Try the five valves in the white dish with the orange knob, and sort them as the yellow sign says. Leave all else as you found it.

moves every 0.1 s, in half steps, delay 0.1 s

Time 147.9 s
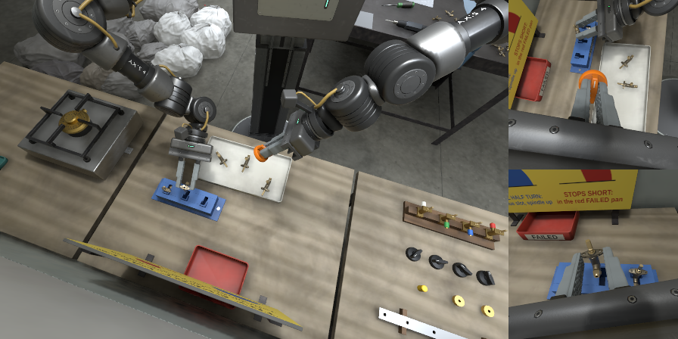C564 R459663307481543412402491517028e420578356 L512626317435576499529527592010e609545343

R484512500484520488500e508540496 Le502504500
R484510500484520488500e506538498
R492504498488512494500e506526498
hold
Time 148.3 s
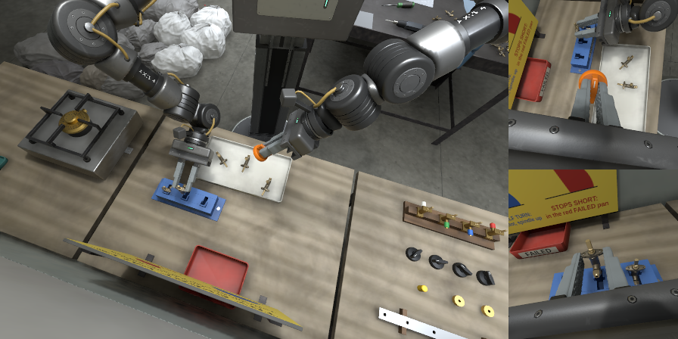C564 R456665307473536411404500530028e422585356 L511626318435576499530527592010e610545343

hold
hold
hold
hold
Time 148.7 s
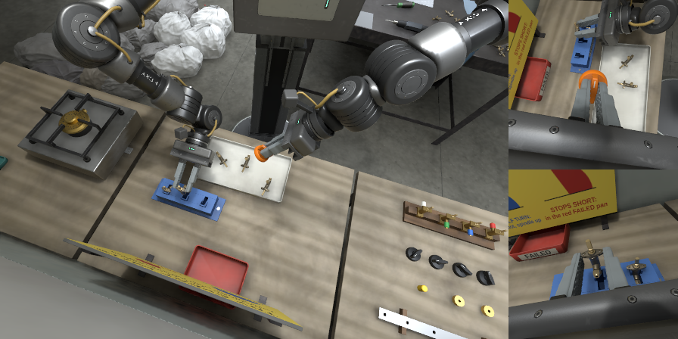C564 R456665307473535410404500529028e422586356 L511626318435576498530527592010e610546343

R502500500
R502504498
R502508496502502498500
R500510496
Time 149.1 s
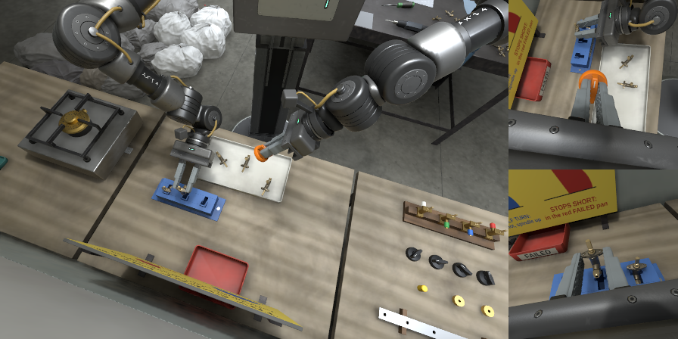C564 R457666306472536411405500530028e422587356 L512626318435576499529527592010e610546343

R500512498
R502512500
R502510500e502514500
R500510500e502512500
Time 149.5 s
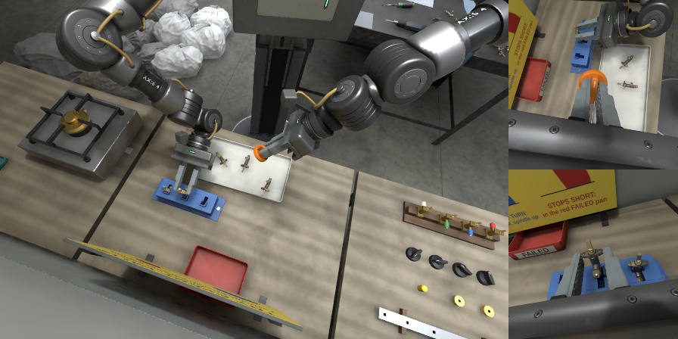C564 R457668306472536411405501530028e422589356 L511626318435576499530527592010e610546343

R498510500e504508498
R500512502e508506496
R500512502
R500512500
